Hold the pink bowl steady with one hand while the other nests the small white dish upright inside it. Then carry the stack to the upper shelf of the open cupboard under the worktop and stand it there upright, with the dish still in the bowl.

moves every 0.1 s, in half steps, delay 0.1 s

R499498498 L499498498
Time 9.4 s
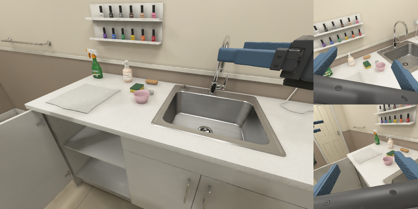C531 R534507318431507572572500569110e592595196 L389486355566507575567541438110e275580310

R496502505499502498500 L504502502
R493508517496504498497 L510510507498502501500
R486520539490508497500 L521524519494504502500
R479530560486510498500 L531536529492506503500
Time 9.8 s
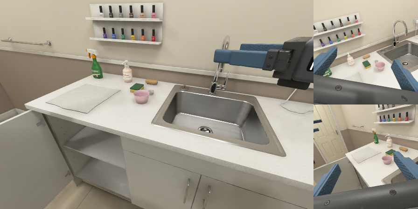C531 R533509321432509573573501568107e593594197 L391488356566508575566541437110e275580310

R470540575482514496500 L542548539491508504500
R466546586480518492496 L550558546489510505500
R465548592477518492500e494480581 L553560550486510505500
R464550594477518492497e483488593 L556564551486512505500
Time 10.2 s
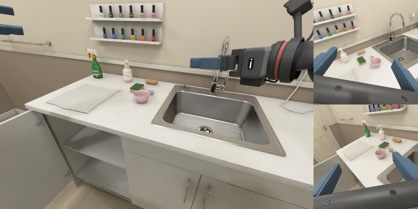C531 R528518338441521578580507559103e595589205 L400499365570516570561538430110e280584312

R464550594478518494500 L556564551487512507500
R464550594477520492500 L556564551487512507500
R465550592477520492500 L556560551486510505500
R466550593477520492495 L556564551486510505500
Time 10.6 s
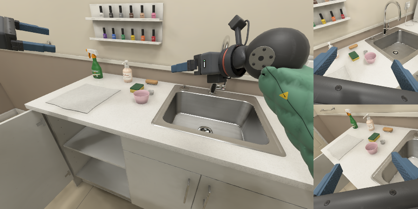C531 R521528358452537580587511547100e591586223 L412513377575525562553533422110e287588316

R465550592475518493500 L555562549487510507500
R466548590478518494500 L555560549487510507500
R465548592478520494500 L556562551486510505500
R465550592477520492495 L558564550486512505500
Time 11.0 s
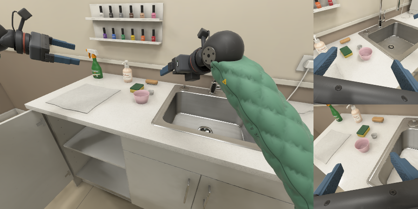C531 R514539377464552578593514534095e584584242 L424526388578534553546527416110e296592320

R465548592477518492500 L558562550487512507500
R465548589477518492500 L555560549487510507500
R465550589477520492500 L558562550486510505500
R467548588478520494495 L558560550486510505500
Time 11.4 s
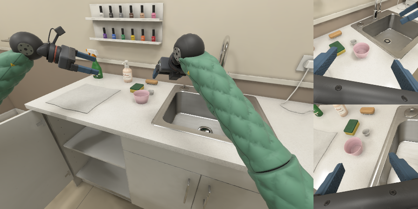C531 R507550397477566572597513519090e573580261 L435540399580542543538520410110e306594324

R468548589478518494500 L558560550489510505500e569514524
R466548590475518493500 L558562550489510505500
R465548589475518493500 L558564550487510507500
R466546586478520494496 L555560549487510507500
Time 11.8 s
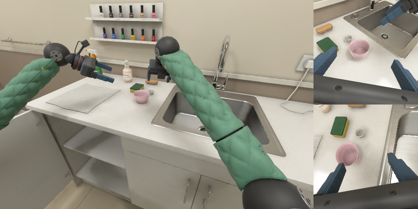C531 R500561416489578562599510504085e559574278 L447554410581548533530513406110e317597329

R466546586480520492500 L557560548487510507500
R466544586480518492500 L554558548486510505500
R468542582478516494500 L551554544488510504500
R471538573481516494497 L545546539491508504500
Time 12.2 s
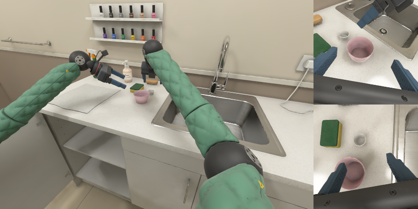C531 R493571435501587549599505490081e541565294 L458567421581554521523505403110e330596334

R476530556485512496500 L535536529493506505500
R482520537490510497500 L526522519495504503500
R492508520493506497500 L514512510497502502500
R496502505 L508502501
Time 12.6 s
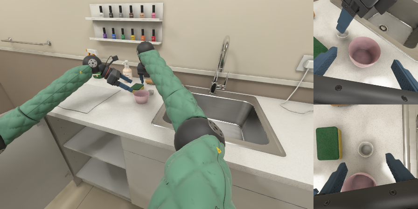C531 R488578446507592540598501481078e524556305 L465575427581557515518500402110e339595337

hold
hold
hold
hold
hold
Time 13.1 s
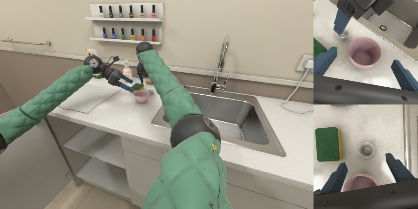C531 R488578447508592539598500481078e521555306 L466575427581557515518500402110e340594337

R502492496 L500494497e520504500
Re474498509 L502492496
hold
R501498494
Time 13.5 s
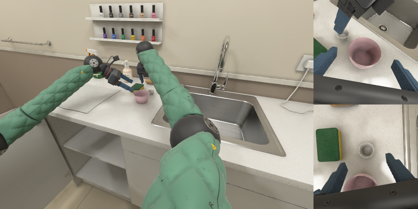C531 R488578447508592539598500481078e521555306 L466574427581557515518500402110e341595337

hold
R500498497501500502497 L500498497
R501508502 L509506499
R503520508 L520518500
R505538514502500499492 L534532503
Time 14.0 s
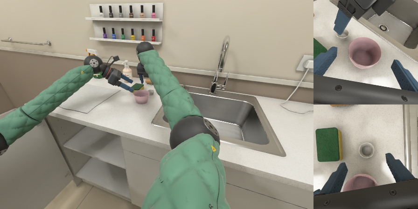C531 R488579447507592539598501481077e521556306 L466575428581557515518500402110e341595337

R507550520502500499489 L545544505
R505556521 L548548505
R506550518 L544546503
R505538514 L534534503
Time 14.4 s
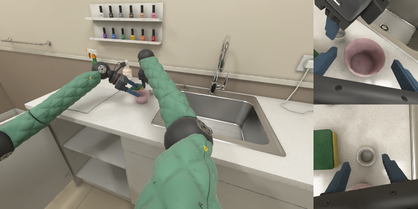C531 R489588451507592539598500481064e517557307 L474584429581557515518500402110e347598336

R503526508 L524522500
R501510502 L512506499
R502502496500500500497 L505500497
R502494496500500500497
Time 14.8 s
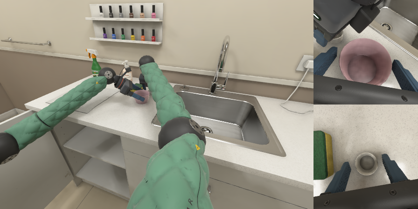C531 R490595454507592539598500481064e513558308 L479590430581557515518500402110e351599336

hold
hold
hold
hold
R499496496501500502475 L502496496500500500476
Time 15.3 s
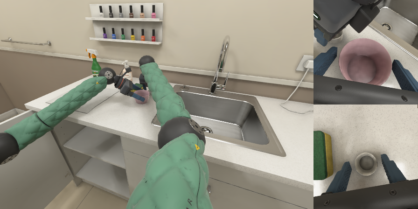C531 R490595454508592539598500481061e513558308 L479590430581557515518500402110e351599336

hold
hold
hold
hold
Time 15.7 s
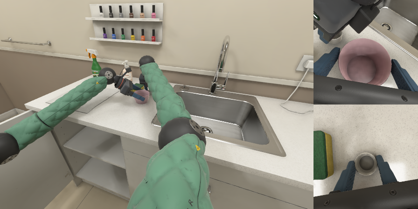C531 R490595454507592540598501481042e514558308 L480590430581557515518500402093e351599336

hold
R501488494500498500500
R500472493500492500500
R496448488500484500500
R492426481500476500500
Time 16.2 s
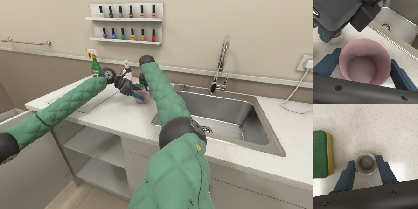C531 R490593454506592540599500483042e514558308 L480590430581557515518500402092e351599336

R490422475500470500500
R489432474500464500500e501486502
R487452475501460502500
R486470478501458502500
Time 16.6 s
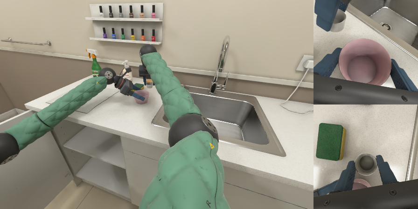C531 R488580450499592540600500504042e520555307 L480590429581557515518500402092e351599336

R491482477500460500500
R488488477500458500500
R488494477500460500500
R487496475498460501500
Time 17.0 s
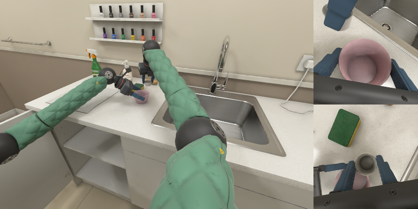C531 R485576446487591538594500533042e524556305 L480590430581557515518500402092e351599336

R489498474498460501500
R489498474500460500500
R490500473500460500500
R487498472500460500500
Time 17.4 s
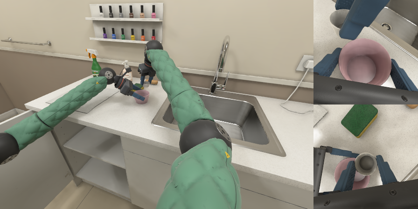C531 R482576441477592533581500558042e527557304 L480590430581557515518500402092e351599336

R487498472501460502500
R487498472500460500500
R489498471500460500500e479500508
R488496469500458500500
